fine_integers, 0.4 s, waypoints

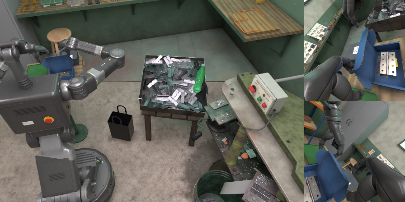R 560 -96 1027, 34 14 -93, 77 53 36, 52, tips 15 13 124, 23 80 125, 6 81 125, -10 40 66, -22 39 59. L 599 77 961, 4 1 -100, -62 79 -1, 52, tips 15 -13 124, 24 -80 125, 7 -80 125, -10 -40 66, -22 -39 59. Base. Camera -900 -457 2017, 66 -11 -74, -19 -98 -2
55984,-9591,102712,13580,25351,4200,5202,1489,1326,12436,2339,8003,12525,581,8053,12499,-1018,4031,6576,-2185,3929,5920,59891,7727,96136,-10127,29344,-42,5179,1499,-1344,12425,2367,-8030,12503,650,-8015,12531,-983,-4019,6591,-2169,-3866,5939,0,0,0

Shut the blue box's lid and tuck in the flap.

59719,-11338,100712,10402,29218,393,5212,1494,1332,12437,2341,8014,12510,591,8121,12505,-1022,4042,6543,-2165,3923,5917,59901,7766,96096,-10129,29347,-46,5190,1511,-1358,12420,2364,-8050,12504,646,-8022,12527,-986,-4025,6530,-2140,-3935,5902,-22,18,5
